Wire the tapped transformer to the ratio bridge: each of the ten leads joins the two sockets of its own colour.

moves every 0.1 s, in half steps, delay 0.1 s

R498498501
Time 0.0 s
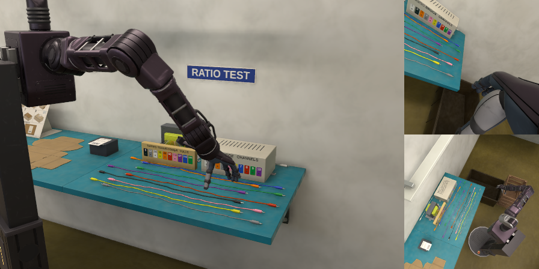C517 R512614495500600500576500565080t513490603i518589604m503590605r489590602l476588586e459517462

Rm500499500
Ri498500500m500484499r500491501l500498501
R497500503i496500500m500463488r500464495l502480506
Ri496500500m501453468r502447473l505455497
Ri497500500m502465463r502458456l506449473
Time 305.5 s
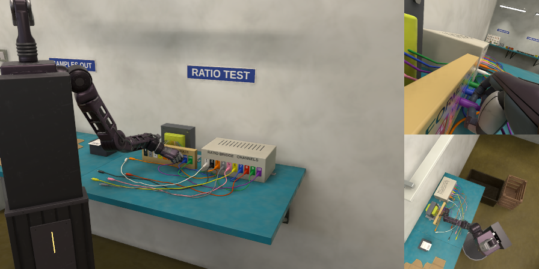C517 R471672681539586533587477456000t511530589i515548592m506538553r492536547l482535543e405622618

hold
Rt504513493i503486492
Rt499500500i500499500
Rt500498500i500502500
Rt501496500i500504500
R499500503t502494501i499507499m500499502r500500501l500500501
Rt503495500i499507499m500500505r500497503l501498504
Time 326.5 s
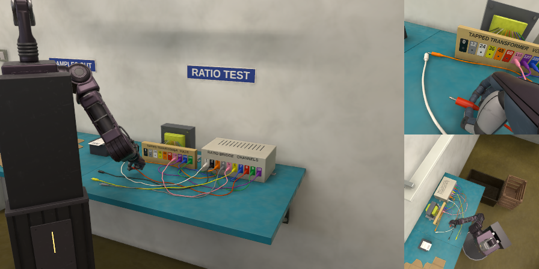C517 R417673662465589528569504572002t515527590i516548591m506536557r492534551l482533546e420614568

R537490509499538503500e465522503
R539494509500538500500e476516510
R539494510502538499500m500501499r500501499l500501499e485512513
R539494510503538497500e487512517
R539494510503538497500e488514521
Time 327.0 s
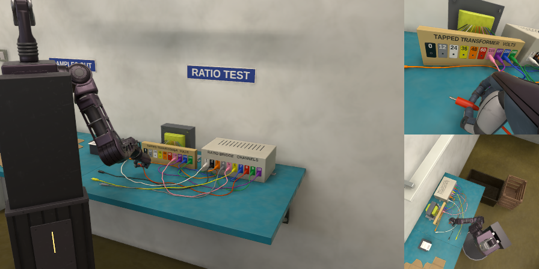C517 R427671665475589538588505547002t515527590i516547591m506537554r492534549l482534545e414618570

R540496512503538495500e483518525
R538496515504538492500r500501499l500501499e471524528
R537496515503540491500e461528534
R535498516503540489500
R533498519502538487500t500506498
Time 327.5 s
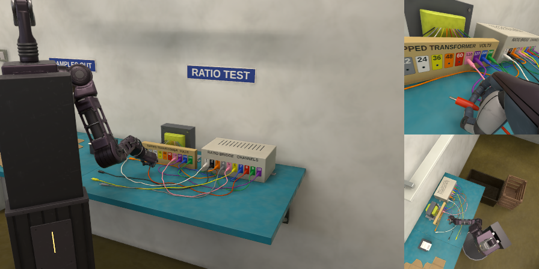C517 R437671668494589546599499516002t515527590i516547591m506537554r492535548l482535544e407623577

R532500521502538487500t500505499m500501499r499501499
R531500524501536485500t501506498
R529502524499536485500t501505498
R527502525499536484500
R528502527499538484500
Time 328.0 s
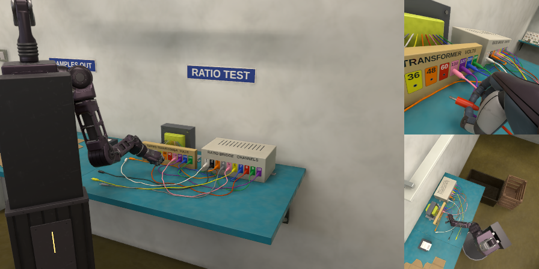C517 R446671673518588545598487486002t515528590i516547592m506538553r491536548l482535543e398628591

R528504529497538484500t500506497i501495497
R526502529496536487500t500504498i500496498
R523502526497532490500t500505498
R517500520500524494500t501504498
R509500510i501496498
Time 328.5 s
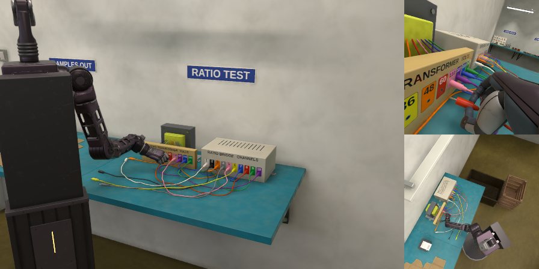C517 R453672680538586535589478460002t515528590i515547592m506538553r491536548l482535543e394627610

Rm500499501
hold
hold
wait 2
R501500504498502501500
R505502509498504501500
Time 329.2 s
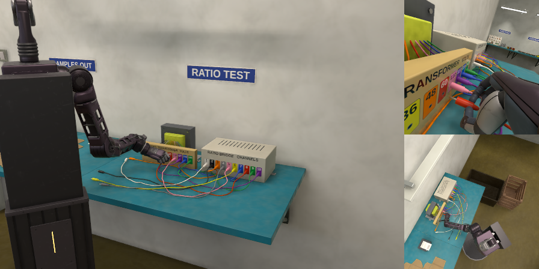C517 R454672680538585535588477458002t515528590i516547592m506537554r491536548l482535543e394627611

R506502513500504500500
R506500511
R503498510
R502498506
R502498506
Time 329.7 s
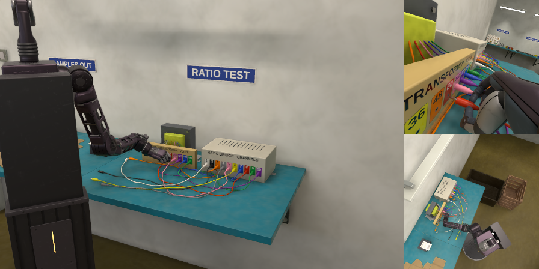C517 R455672683539586534587477457002t515528590i516547592m506537554r491536548l482535543e395626615

R502498506
hold
hold
hold
R498498501t500508497i501493497r500499501
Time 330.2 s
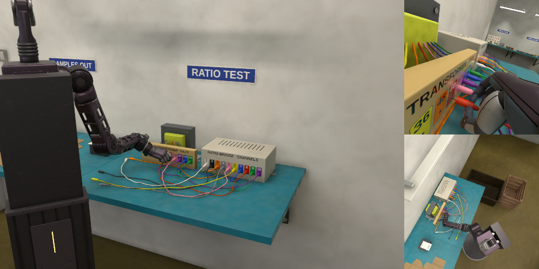C517 R456672684539586534587477457002t515528590i516547592m506537554r491536548l482535543e396625616

R499498503t501512495i502489494
Rt501513494i502489493m500500499r501500500
R499498504i503488493r500501499
R500498506m500501499
R502498508l500500499
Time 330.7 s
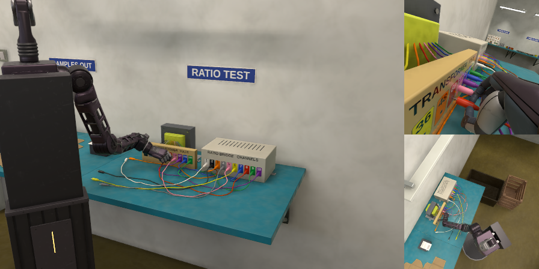C517 R456672684539586534587477457001t514529590i515547592m506537553r491536548l482535543e396625617

R503498510t502515492i503486491
R504498511t503518490i504483489
R502498512t503520488i504481487
R502498512t504522485i505479484
R504500513t505524483i506478481
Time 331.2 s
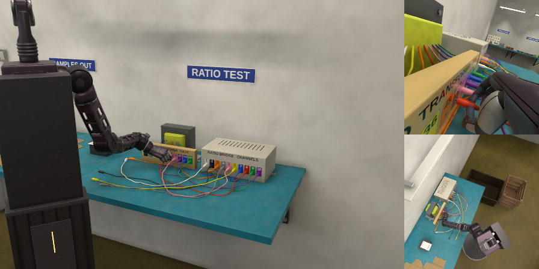C517 R456672686539586534587477456001t514529590i515547592m506538553r491536547l481535543e397624619

R507500515t505525482i506477480
R507500515
R505500515r500500499
R504500518
R504500520
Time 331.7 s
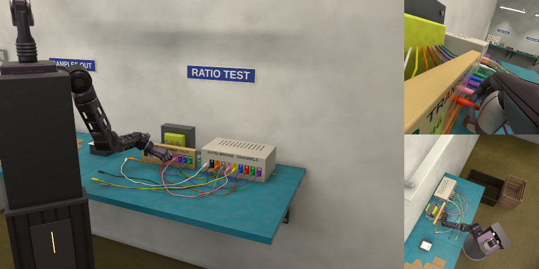C517 R457672687539586533587477456000t513530590i515548592m506538553r491536547l481535543e397624621

R504498520
R506498517
hold
R506498513
R506500511
R502500508
hold
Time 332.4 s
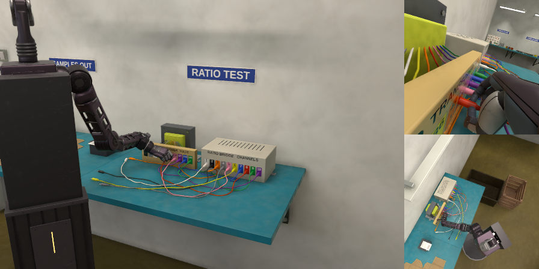C517 R457672687539586534587477456000t511530589i515548592m506538553r491536547l481535542e397624621

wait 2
Rt503513493i503486492
Rt499500500i500499500
Rt500498500i500502500
Rt501496500i500504500
Rt502494501i499507499m500499502r500500501l500500501
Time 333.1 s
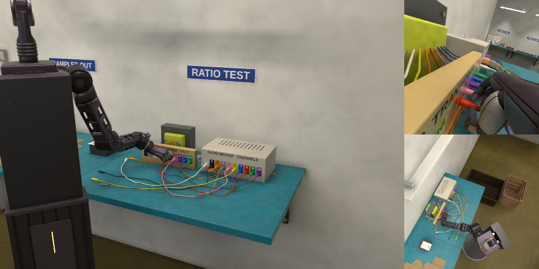C517 R457672688539586534587477457003t511528590i515550592m506538553r491536547l481535542e397623622

Rt503494501m500499505r500497503l500499502
Rt502498501i499506500m500498506r500498505l501498505
R499500496t502500500i499505500m500499506r500499503l501499503
R498492494t501501500i499504501r500500502
R495476491m499501503r500501503l500500501e488506489
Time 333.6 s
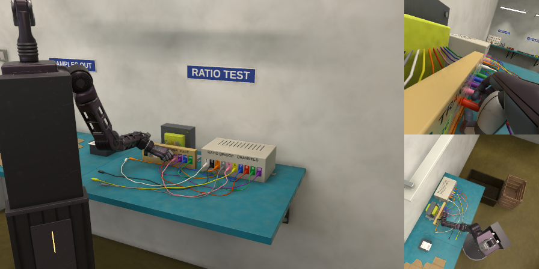C517 R457672688539586534587477457010t514523591i514556591m506536560r492534551l482533546e397624621

R486460488499494503500i500499501e479510475
R468452487497486505500i500497500l500500501
R455460491494474506500r500500502l500500501
R447476498492466507500l500500501
R442492504490462508500l501500501
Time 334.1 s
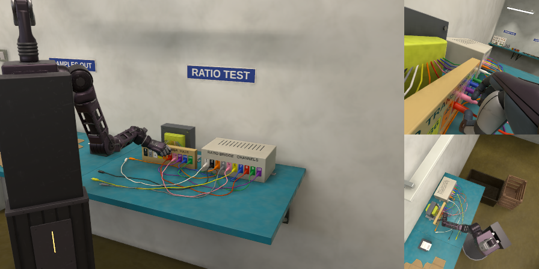C517 R451663686532588535592479468010t514524591i514556592m505537562r492535555l482533548e392627612

R441496506489460510500r500499501l501500501
R439498507488460508500i500499500l500500501
R441496506488460508500l500500501
R441498506487460506500l500500501
R442498508487460506500
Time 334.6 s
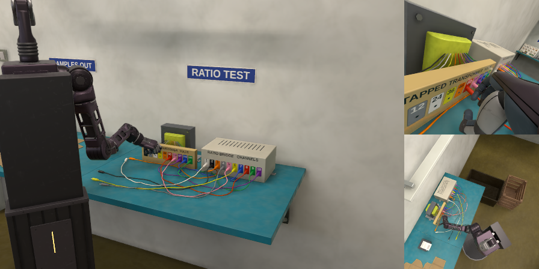C517 R436663688514593534599485502010t514524591i514556592m505537562r492534556l482533549e392628605

R442500510487462504500e517500486
R445500513484462503500
R448502515484460501500
R451502518484462501500
R452504522481462500500
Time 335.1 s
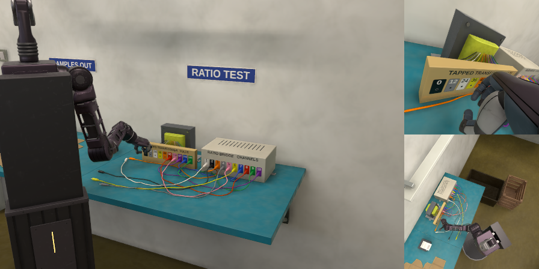C517 R423663690502597524593489535010t514524591i514555592m505537562r492534556l482533550e395628603

R456506525480462498500
R456508527480462496500
R459508528482462495500e504494530
R459508528481462494500e502494533
R459508528482462491500e505492534
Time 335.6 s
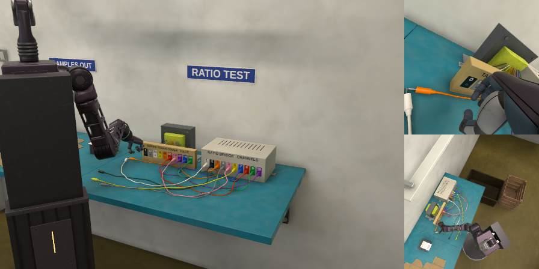C517 R413665696500600508577495564010t514524591i514555592m505537562r492534556l482533550e397626610

R461510528482464489500e510490537
R464510533484464488500
R472516538486462488500
R484522547487462487500
R497526549490468489500
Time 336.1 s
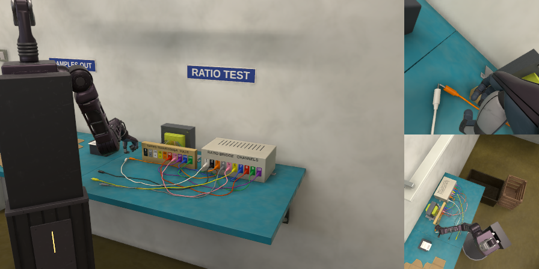C517 R405668704509599495553499585010t514524591i514555592m505537562r492534556l482533550e399623620

R507522546493476492500
R508516531498484494500
hold
hold
R499498498500500500500
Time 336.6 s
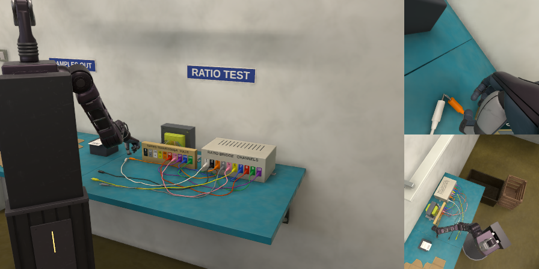C517 R406673712516599493539500592010t514524591i514555592m505537562r492534556l482533550e400620627

hold
hold
R500514500
R501528502
R501536502
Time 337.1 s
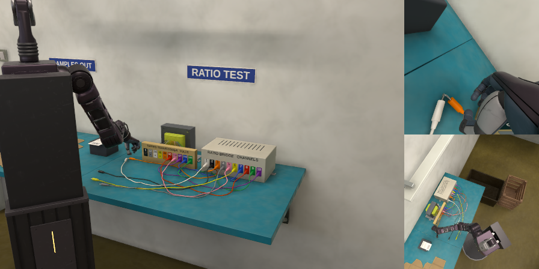C517 R406674712516598493539500592010t514524591i514555592m505537562r492534556l482533550e400620627

R499536503
R499534498
R499526498
R497514499
R497506499
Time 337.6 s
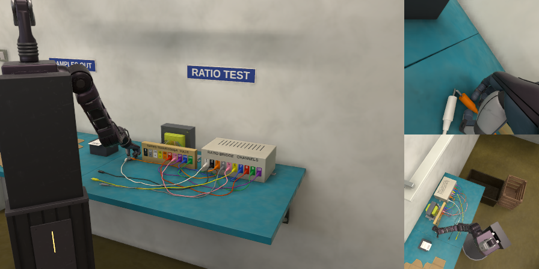C517 R407682712516598493539500592009t514524591i515555591m505537562r492534556l482533550e398620629

hold
hold
Rt500504500i500496501
hold
Ri500496501
Rt500502500i500495500
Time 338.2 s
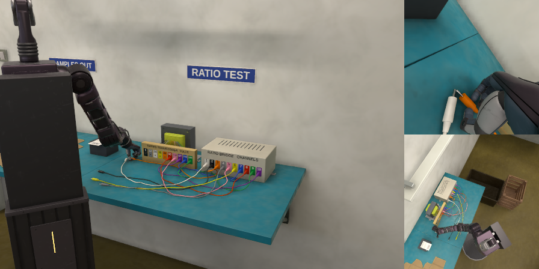C517 R407682713516599494540500592005t514527591i515553592m505537562r492534556l482533550e398620629

Rt500502500
Rt500497500i500495500
Ri500495500
hold
Ri500495500
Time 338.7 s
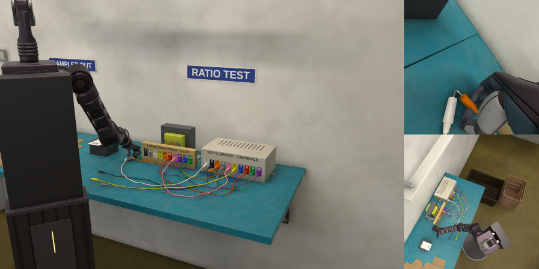C517 R407682713516599493540500592005t514525591i515549591m505537562r492534556l482533550e398620629

hold
Ri500496500
Rt500501500i500500501
Rt501504499i501497499m500500499r500500499
Rt501508497i501494497m500500497r500500497l500500498
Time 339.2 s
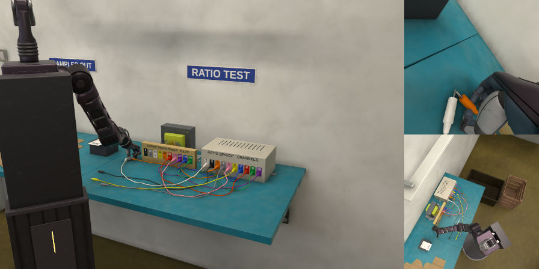C517 R407682713516599493539500592004t514525590i516548591m505537562r492534556l482533550e398620629

Rt501509496i501491495l501500498
Rm500500497
Rt501508497i502491496m500500497r500500498l501501498
R498500494r500500498
R498498494m500500497r500500498l500500498
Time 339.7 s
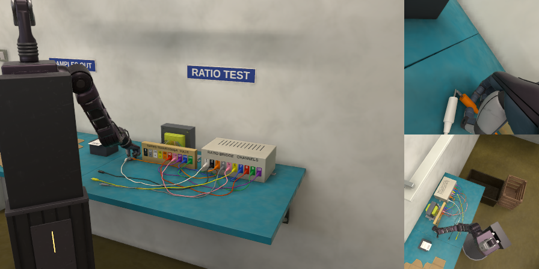C517 R407682713516599493540500592002t515528590i517547591m505537557r492534552l483533547e398620629

R497498497r500500498l500500498
R497492497
R499484490t502507497i499493497m501500498r500500498l500500498
R498480475t501504498i498496498r500501498
R498484456t501503499m500501498l500501499
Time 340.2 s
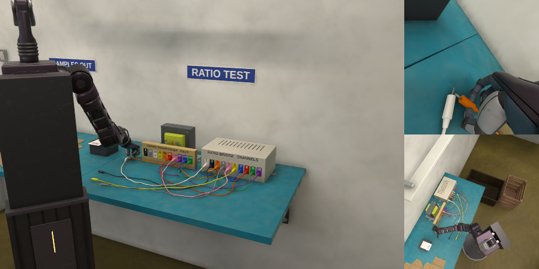C517 R406680711516599493539500592002t514527590i517547592m506537554r492534549l482534544e399621626

R499492444i499496498m500501500
R503498438500502500500t501504498r500501499
R511502437500504500500t501504498i501497498
R521506441501504502500
R524510450501504502500
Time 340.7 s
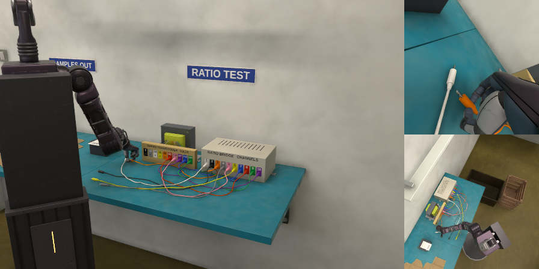C517 R408679697515599493541500591003t515526590i516547591m506538554r492535548l482535544e403625612

R517514463501504502500
R510514478
R503508491
hold
R499500498
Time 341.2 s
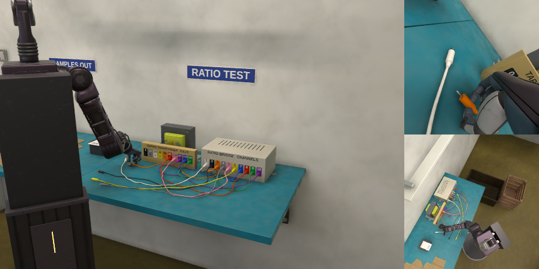C517 R411682692514599493543500590003t515526590i516547591m506538554r492535548l482535544e405625607

hold
Rt500503499i500497499
Rt500501500i500499500
Rt500499500i500501500
Rt500497500i500503500
Rt500495500i500505500
hold
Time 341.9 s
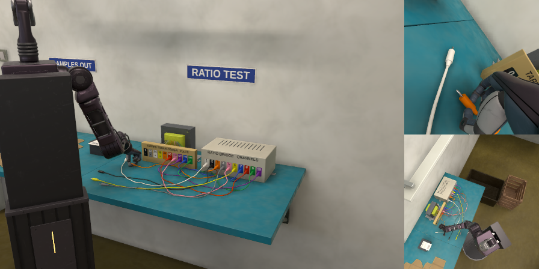C517 R411682691514599493543500590007t515524590i516549592m506538554r492535548l482535544e405625607

Rt500498500
Rt500502500
R498500501501500502500
R498500501506500511500
R499500498512502523500
